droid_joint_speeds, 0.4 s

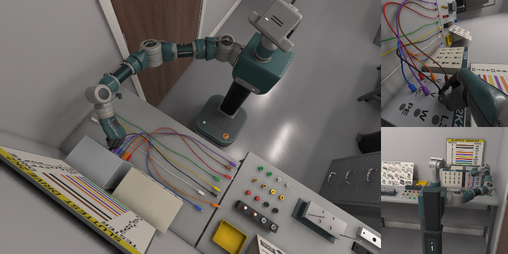R joints 88 53 -66 59 115 -68 -103, 713 -321 177, 68 1 -73, -1 100 0, 0, tips 16 36 124, 16 58 125, 6 45 62, -10 43 55, -22 42 50. Torso joints 598. Base. Camera 704 -2 1003, -28 -11 -95, -55 84 6

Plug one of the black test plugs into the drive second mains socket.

[0.00, 0.00, 0.00, -0.01, 0.00, 0.00, 0.00, 0.95, -0.004, -0.029, 0.005, -0.005, 0.030, 0.006, 0.000, 0.000, 0.000, 0.000, 0.000, 0.000, 0.000, 0.000, 0.000, 0.000, -0.001, 0.000, -0.002]
